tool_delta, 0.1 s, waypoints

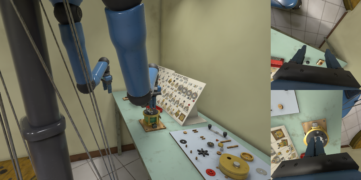R 93 384 907, 1 100 0, -96 1 -27, 8. L -227 364 1198, 2 99 14, -59 -10 80, 64. Base. Camera 527, -1 30 96, 100 3 0

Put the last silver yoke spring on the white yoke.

R500500505500500500497 L500500500500500500500 B500500500
